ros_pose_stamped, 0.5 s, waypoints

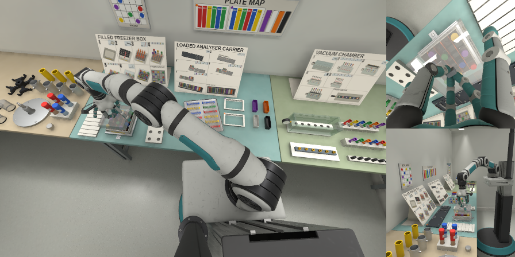R 489 593 121, -2 1 -100, 99 -17 -2, 9, tips 0 -14 147, 94 -30 144, 7 10 147, -7 10 147, -93 -30 144. Base. Camera 5 188 855, 45 -2 -89, -5 -100 0
pose: {position: {x: 0.4891, y: 0.5926, z: 0.1211}, orientation: {x: -0.763, y: -0.646, z: 0.005, w: 0.009}}
gripper: {position: 0.0094}
thumb: {thumb_x: 0.0000, thumb_y: -0.0140, thumb_z: 0.1465}
index: {index_x: 0.0937, index_y: -0.0303, index_z: 0.1437}
middle: {middle_x: 0.0071, middle_y: 0.0097, middle_z: 0.1468}
ring: {ring_x: -0.0071, ring_y: 0.0099, ring_z: 0.1468}
little: {little_x: -0.0932, little_y: -0.0303, little_z: 0.1439}
base: {forward: 0.0000, left: 0.0000, turn_left: 0.000}

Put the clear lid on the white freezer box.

pose: {position: {x: 0.4890, y: 0.5863, z: 0.1206}, orientation: {x: -0.766, y: -0.643, z: -0.006, w: 0.009}}
gripper: {position: 0.0000}
thumb: {thumb_x: 0.0000, thumb_y: -0.0077, thumb_z: 0.1431}
index: {index_x: 0.0945, index_y: -0.0308, index_z: 0.1431}
middle: {middle_x: 0.0031, middle_y: 0.0048, middle_z: 0.1437}
ring: {ring_x: -0.0040, ring_y: 0.0049, ring_z: 0.1439}
little: {little_x: -0.0936, little_y: -0.0303, little_z: 0.1435}
base: {forward: -0.0001, left: -0.0002, turn_left: 0.000}
